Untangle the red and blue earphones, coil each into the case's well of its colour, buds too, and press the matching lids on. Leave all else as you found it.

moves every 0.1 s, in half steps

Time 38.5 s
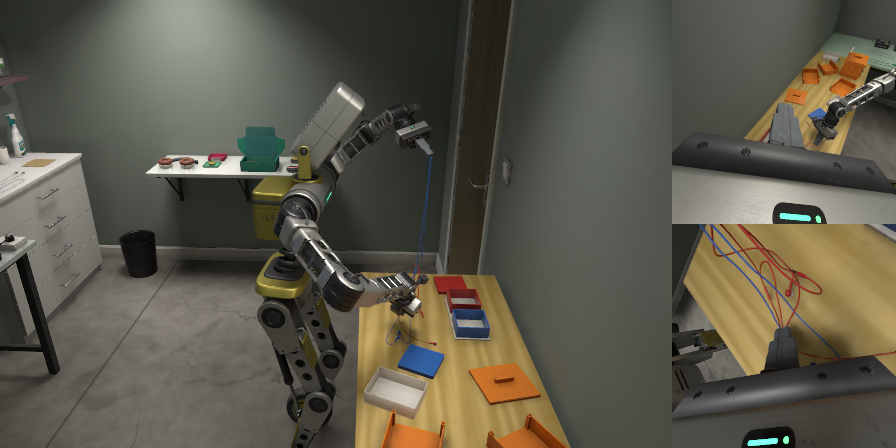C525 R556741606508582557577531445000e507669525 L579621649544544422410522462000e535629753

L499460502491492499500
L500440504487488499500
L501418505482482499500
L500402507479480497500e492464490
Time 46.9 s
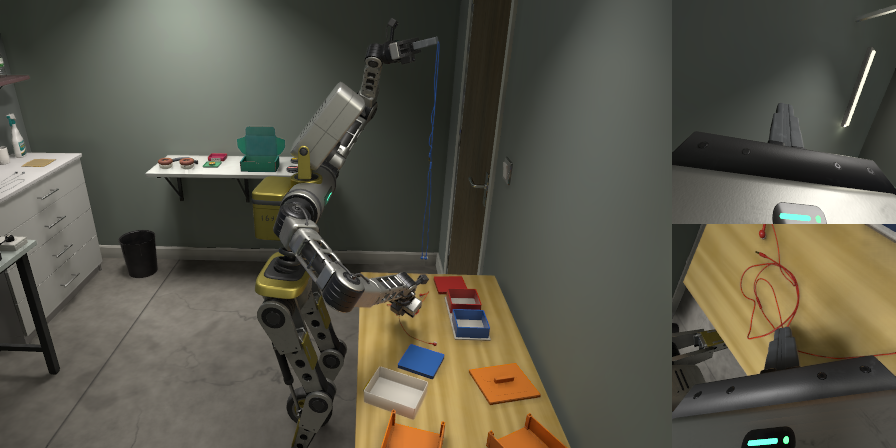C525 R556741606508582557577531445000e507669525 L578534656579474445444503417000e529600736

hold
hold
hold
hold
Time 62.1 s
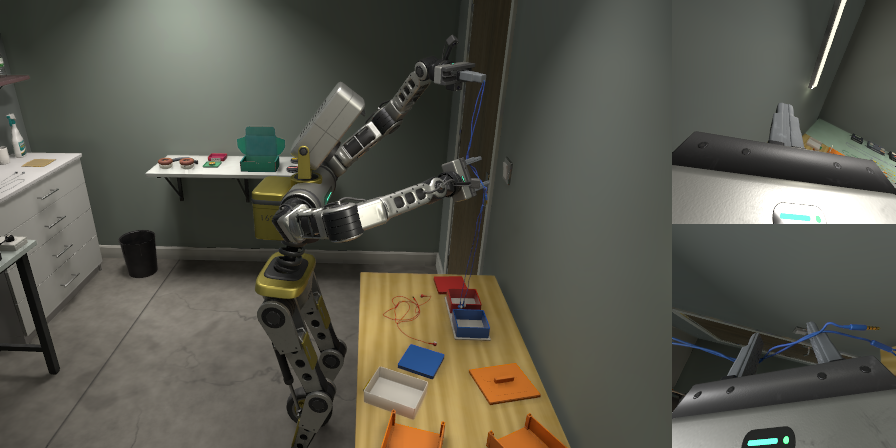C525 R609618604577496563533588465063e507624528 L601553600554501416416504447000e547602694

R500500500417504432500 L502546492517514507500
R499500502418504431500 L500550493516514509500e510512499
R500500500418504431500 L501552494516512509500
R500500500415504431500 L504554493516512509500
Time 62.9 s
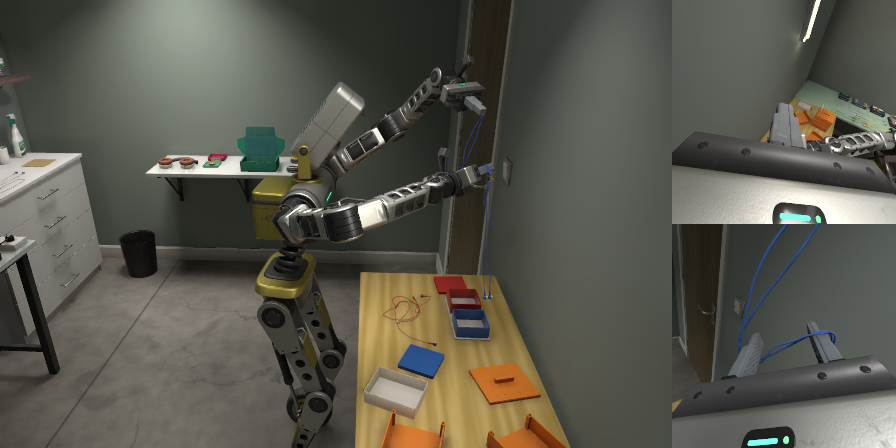C525 R609618604578496563548438438063e507625528 L602576597533530410406503467000e552608689

R500500500417504432500 L505532491516514509500
R498500499417504432500 L504524493516514509500
R499500502417504432500 L503522495515510506500
R500500500418504431500 L499522497
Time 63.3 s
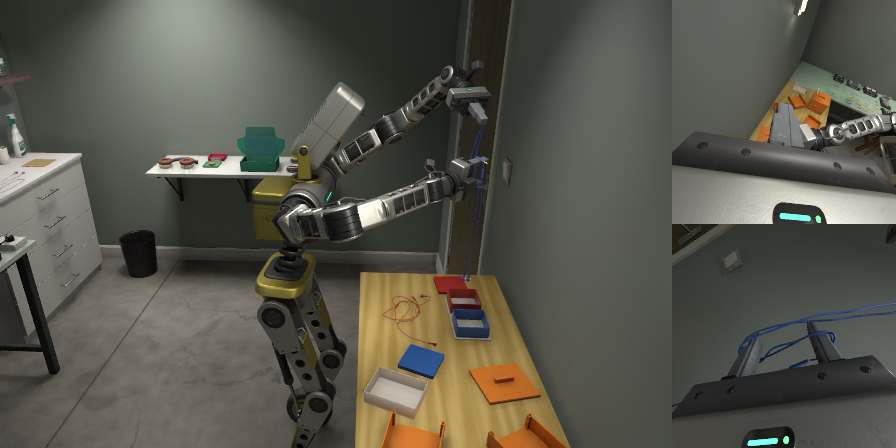C525 R608618604578497563503400491063e507624528 L603581595523541412403500475000e548606678

R500500500416502430500 L500526500
R502502501415504431500 L504534505499500502500
R500500500417504432500 L503542502
R498500499417504432500 L502550501e526530546
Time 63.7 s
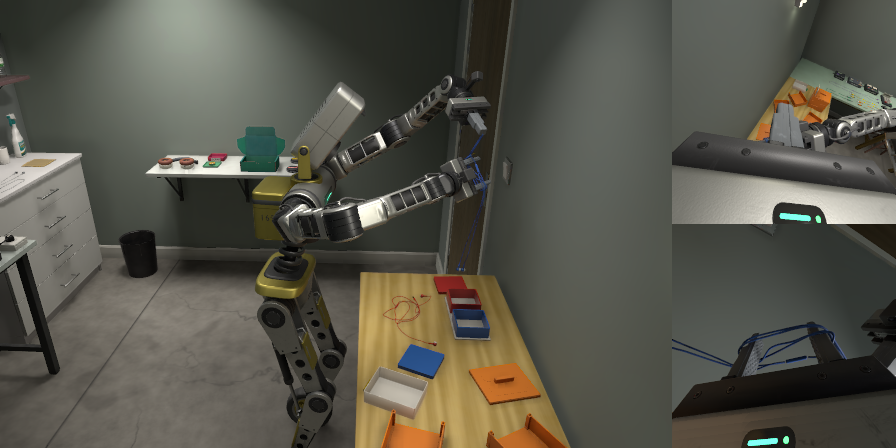C525 R609618604577497563461419544063e507624528 L603588595522541411403500475000e554612685

R500500500418504431500 L502554501
R501500503418504431500 L501556503
R500500500417504432500 L502556501
R500500500415504431500 L500556500
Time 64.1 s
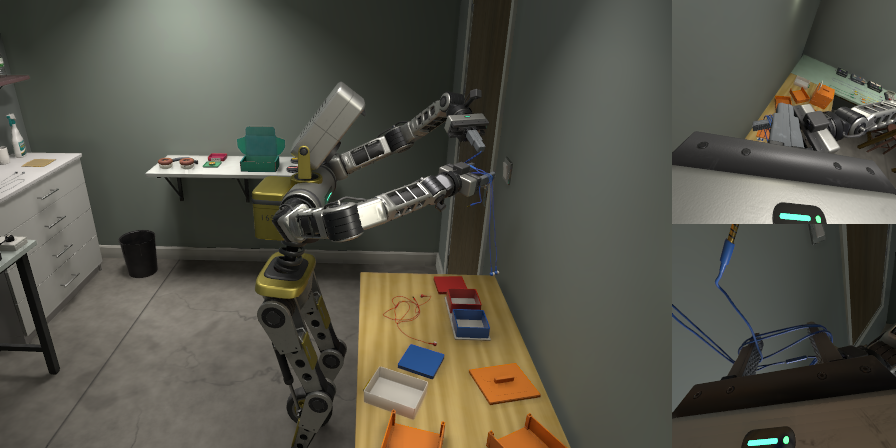C525 R609618604578496563437487577062e507624528 L603600596522541411403500475000e559619694

R499502502415502431500 L500540500
R499502502417502432500 L502512501
R500502500418504431500 L493492508
R498504503416504430500 L478486522
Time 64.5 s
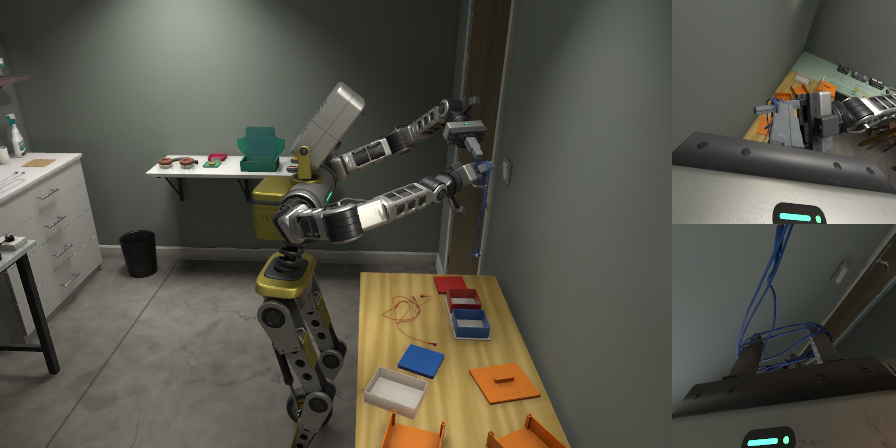C525 R609617603578495563459571557061e507625528 L602606597522542412403500476000e560622697

R498508508414504433500 L469492537497500498516e496498554
R499510506414504433500e503500499 L467502541497500498500
R501508503415504431500e505510496 L468514539
R502500497416504430500e506520494 L473534533
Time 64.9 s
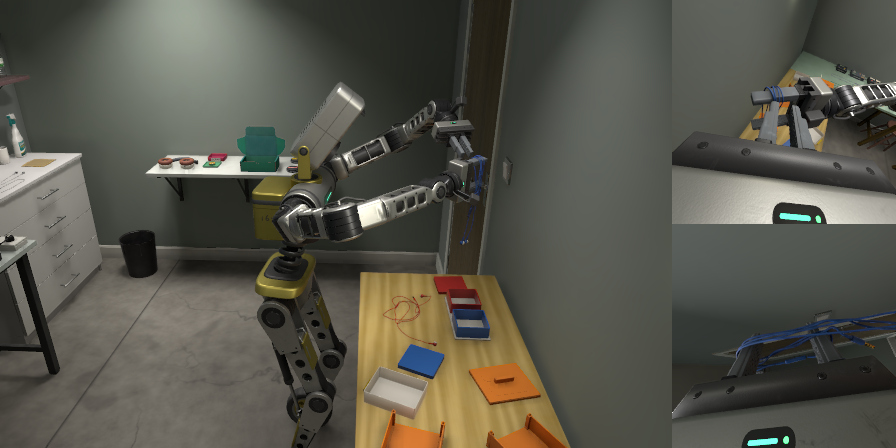C525 R609618604577496563505600499062e507624528 L595608606523540411403500475016e559623709

R500498500415504431500e506522494 L479530532
R501500498417504432500 L484510530
R500500500418504431500 L484492535
R497498501416502430500 L481482547
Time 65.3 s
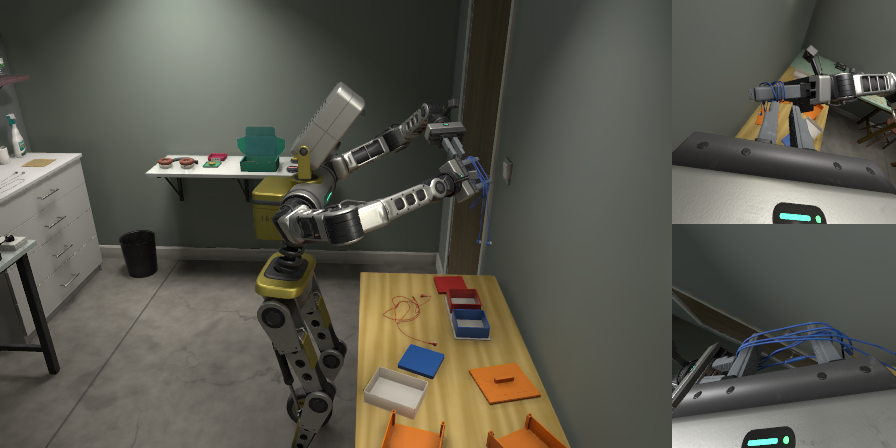C525 R609618604577496563550565443062e508626527 L592609613523540411403500475016e558626718

R500500500417504432500 L480478558
R499498502417504432500 L479476560
R501502498433504444500 L480480553
R501500498466502471500 L484486539e484496530
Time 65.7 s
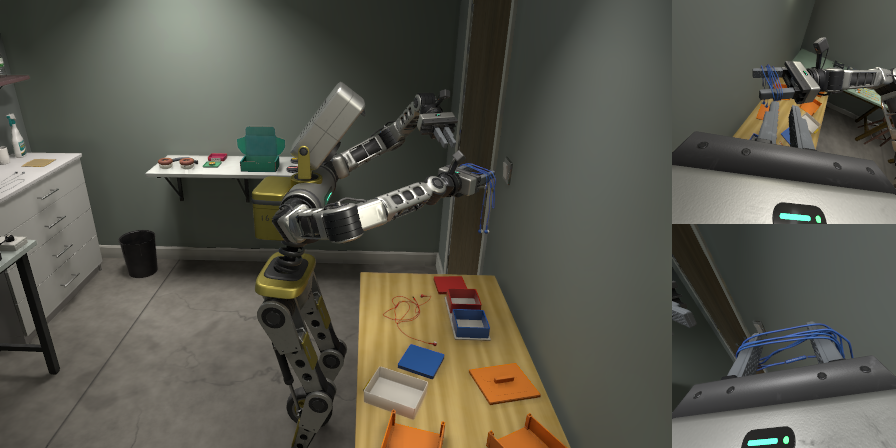C525 R609618604577496563563501423062e507625528 L587605625523540411403500475016e555626727

L489492526
R500500500500500500500 L496496511
R500500500
hold
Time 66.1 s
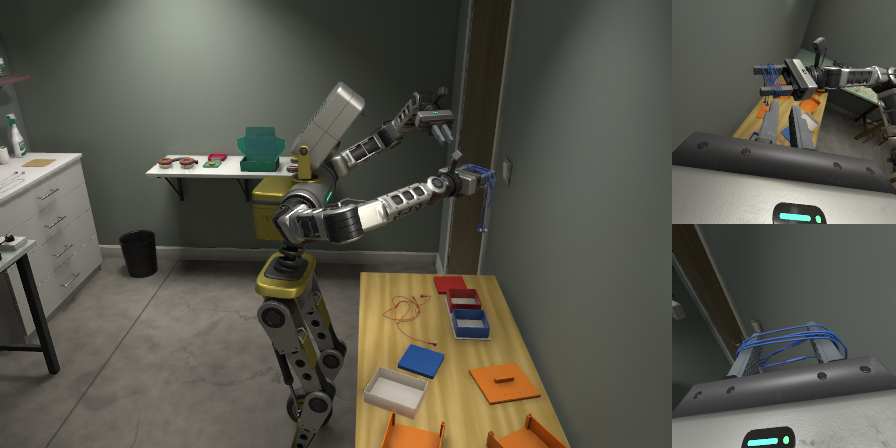C525 R609618604577496563563500422062e508625528 L586604628523540411403500475016e553626729

hold
hold
hold
hold
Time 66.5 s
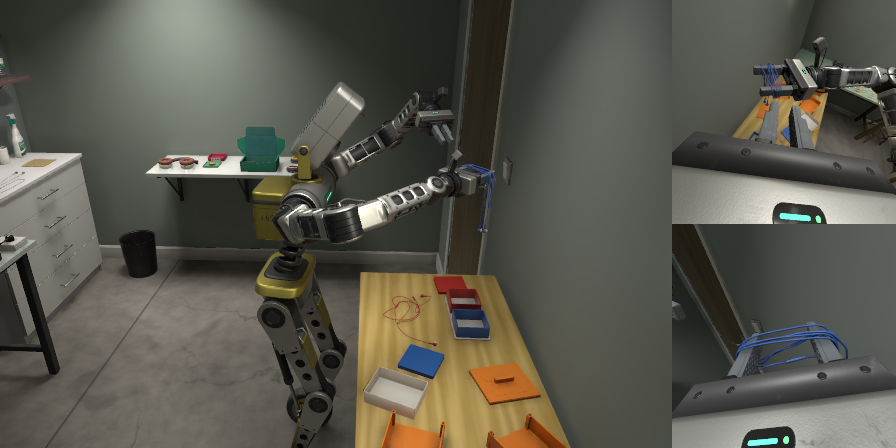C525 R609618604577496563563500422062e508625528 L586604628522540411403500475016e553626729

hold
hold
R496500495 L498500496 B501500502
R494500494 L496500495500502500500 B502500506
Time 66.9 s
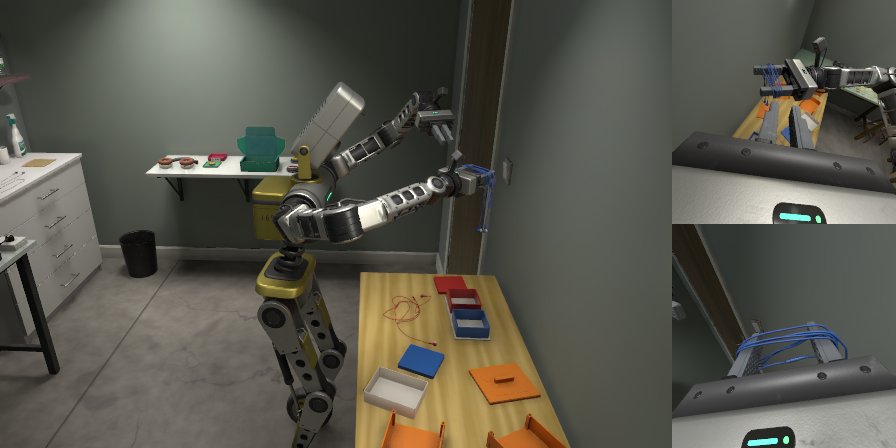C525 R608618604577496563563500423062e507625527 L586604627523541411403500475016e553626729

R495500497 L495500497 B502500508
B501500506
R497500498500502500500 L498500499
R496500491 L497498494
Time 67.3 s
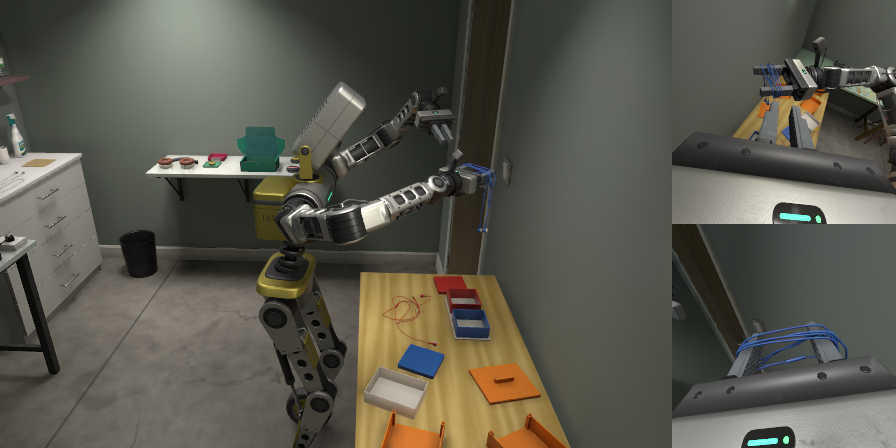C525 R609618606577496564564500423062e509625527 L586604629523540412403500474016e553626730

R497500489500502500500 L499500490500502500500
R500500493
hold
hold
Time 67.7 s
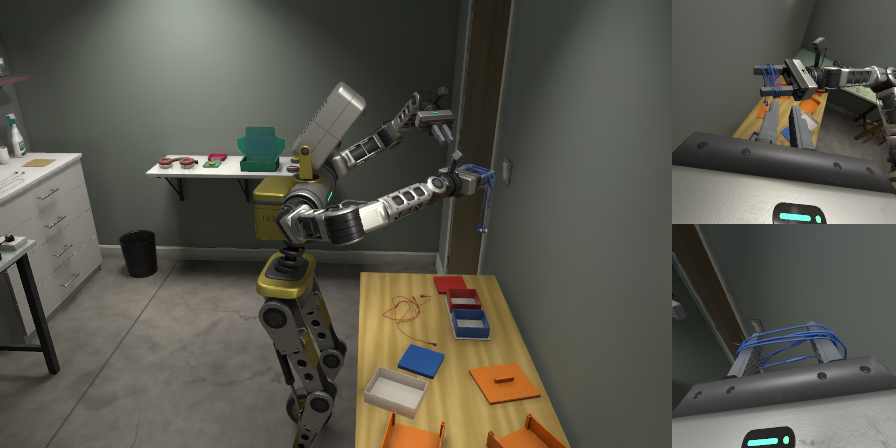C525 R608618604577496563563500423062e508626527 L586604628523540411403500475016e553626730

L498500499
hold
hold
hold
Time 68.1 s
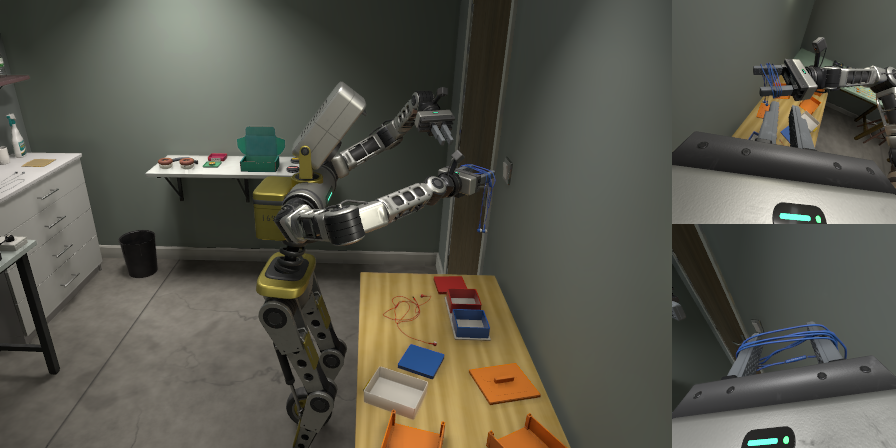C525 R608618604577496563563500423062e508626527 L586604628523540411403500475016e553626730

hold
hold
hold
hold
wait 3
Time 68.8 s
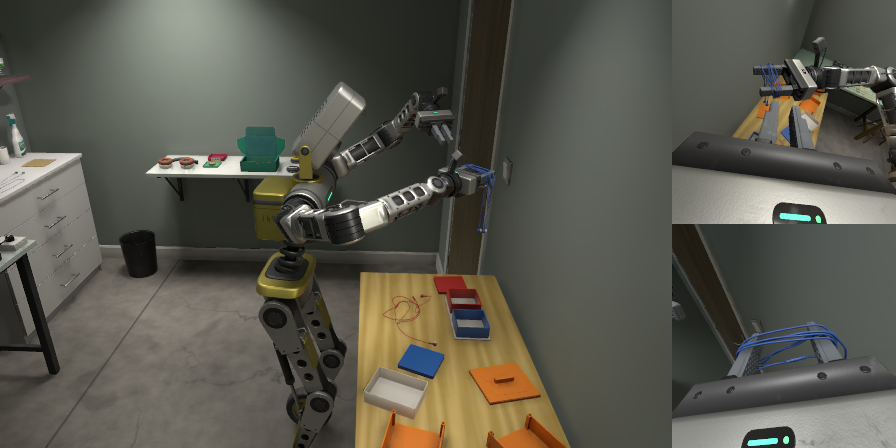C525 R608618604577496563563500423062e508626527 L586604628523540411403500475016e553626730

hold
hold
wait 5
R501508510 L499508502502500501500
R504518521499500502500 L500518504503498502500
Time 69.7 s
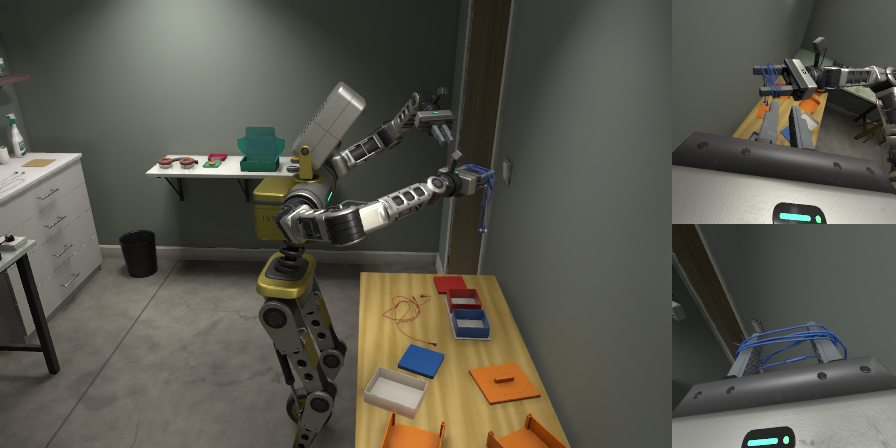C525 R608618605577496563563500423062e509627527 L586604628523540411403500475016e553626730

R508534537498502503500 L500534507505496503500
R511548553496502502500 L500548512508496502500
R512564558495502504500 L500568516511494504500
R511574555497504505500 L499582521515492506500
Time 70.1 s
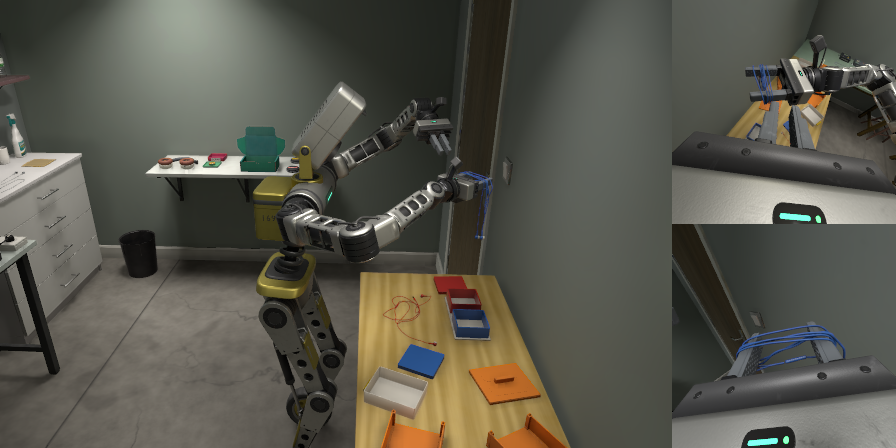C525 R611629615578500562562500422062e518639529 L586615630524547415404499472016e552629733

R508586542497504505500 L497594524518490508500e487516530
R506596525497502505500e520590514 L496602526521490508500e485514529
R502604508497502505500e506602510 L495604525519490507500e486518527
R501610498497502505500e492608509 L496606526518490508500
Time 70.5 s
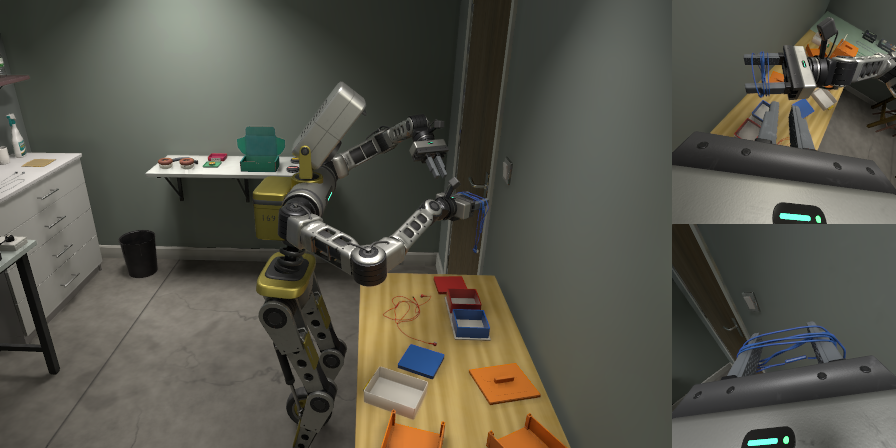C525 R612646621579504561561500421063e523659533 L585633635527558423406499466016e549633740

R501610494496502502500e483606513 L496606526520490509500
R503610495497502505500e478598517 L496606526520490509500
R501610494497504505500e475584518 L495604527518490508500
R500610496497504505500e473578519 L495602527519490507500
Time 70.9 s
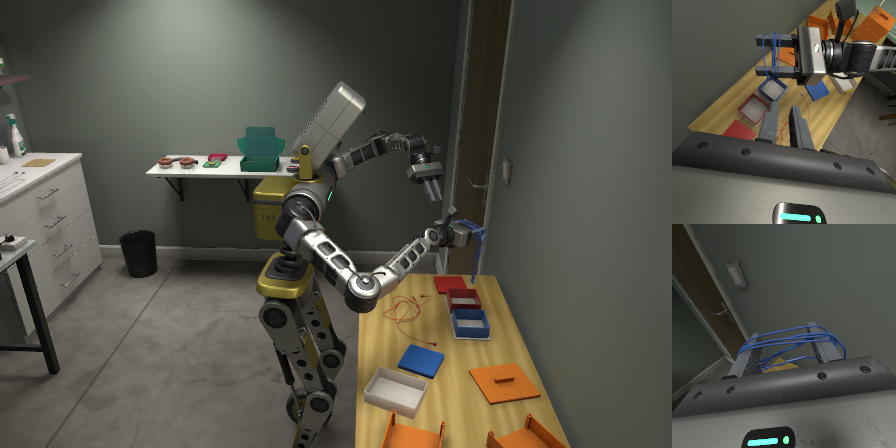C525 R612673620580509559559500419063e519680536 L585659641529571435410498457016e548638743

R500610496497504505500e474568520 L496596526519490507500
R501610494496502507500e476556521 L497588521517490507500
R501608494492504509500e480542518 L498572520515492506500
R498606492490506513500e486530512 L498556515511494504500
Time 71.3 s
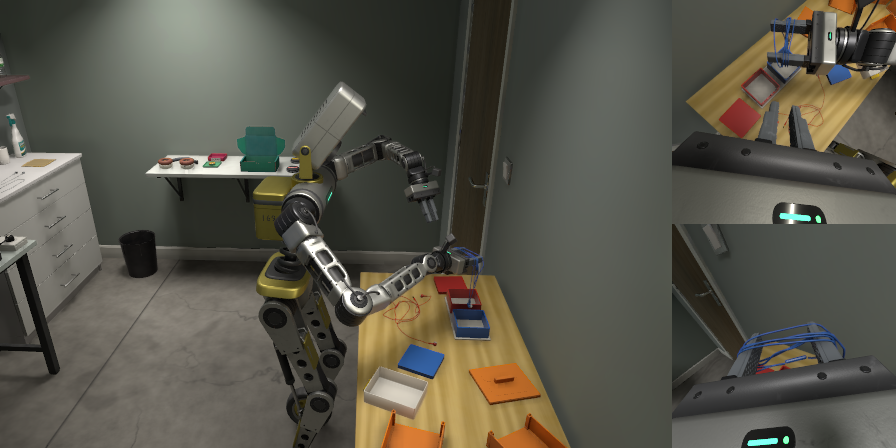C525 R613697619581515556557500418063e514692540 L584678646529580447413499451016e548642744

R493598484489508519500e489516503 L498538511508496502500
R490588473486510524500e491504495 L499522506
R482574464484512528500e494490487 L499510502502500501500
R479566457483512529500e496480479
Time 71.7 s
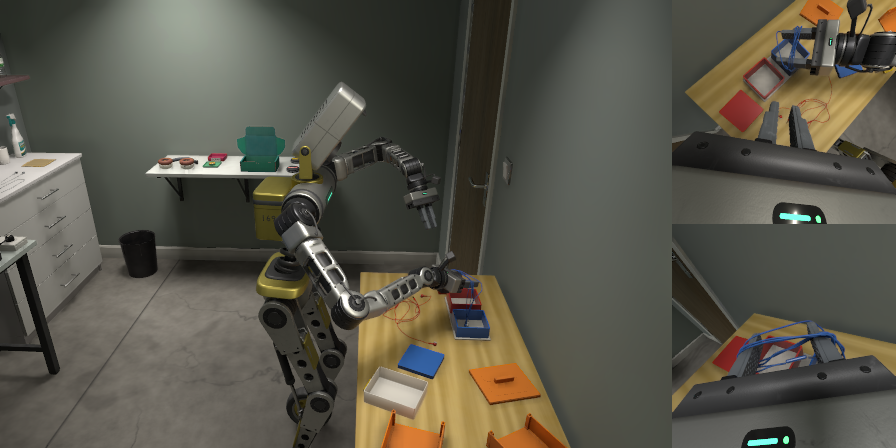C525 R611714615581531549552501414063e512694540 L584684648529582450414500449016e548643744

R483560458481510528500
R491556460480508530500
R502552464479504532500
R509548468477502531500
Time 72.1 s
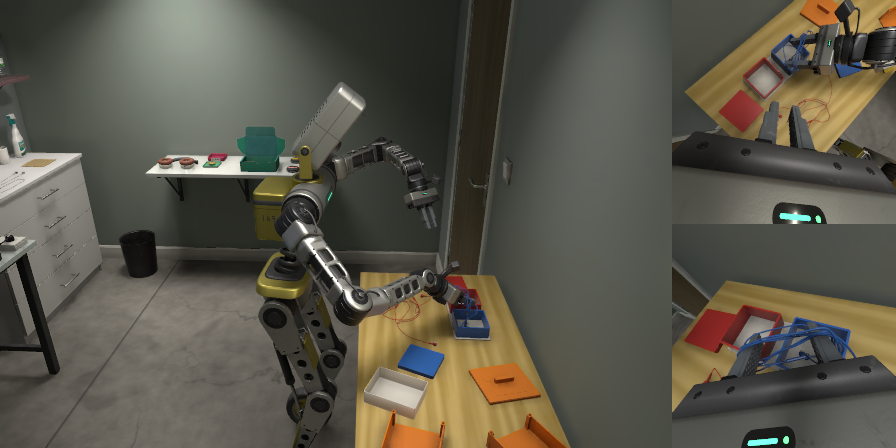C525 R608727606575555538546499411063e515687537 L584684648529582451414500449016e548643744

R512544472478500529500
R511542477478498529490
R510536478476498530490
R506534482474496529500
